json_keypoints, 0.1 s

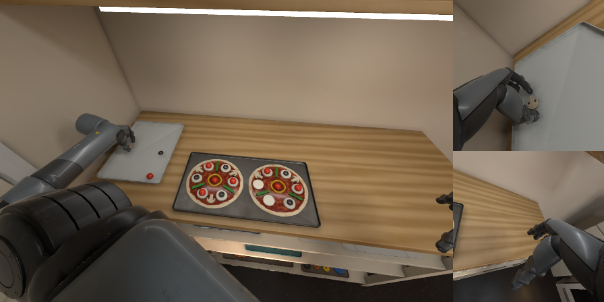R 488 -224 1094, 0 0 -100, 99 -12 0, 96, tips 17 -13 122, 29 106 123, 6 107 125, -18 107 121. L 278 741 880, 0 -1 -100, -70 -72 0, 24, tips 17 -18 123, 26 -73 125, 6 -44 75, -13 -40 66. Base. Head 38 48. Camera 112 49 1451, 53 41 -74, 62 -79 0
{"right": {"points": [488.2, -224.1, 1213.8, 430.3, -216.6, 1094.0, 545.4, -230.8, 1093.6], "thumb": [16.8, -12.7, 121.9], "index": [29.1, 106.0, 123.5], "middle": [5.6, 107.0, 124.6], "ring": [-18.0, 106.8, 121.1]}, "left": {"points": [278.3, 742.0, 1000.2, 262.7, 725.3, 880.3, 293.7, 757.2, 880.1], "thumb": [17.0, -17.6, 123.4], "index": [25.9, -73.3, 124.7], "middle": [5.6, -43.7, 74.6], "ring": [-13.1, -40.3, 66.5]}, "base": [0.0, 0.0, 0.000], "head": [0.663, 0.836]}

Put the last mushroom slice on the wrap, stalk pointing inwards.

{"right": {"points": [488.3, -224.2, 1213.7, 430.4, -216.8, 1093.9, 545.5, -231.0, 1093.5]}, "left": {"points": [278.3, 741.3, 997.9, 261.8, 724.1, 878.0, 294.2, 757.4, 877.7], "thumb": [17.0, -16.3, 123.4], "index": [25.9, -76.3, 124.6], "middle": [5.6, -43.5, 74.9], "ring": [-13.2, -40.7, 66.2]}, "head": [0.662, 0.837]}
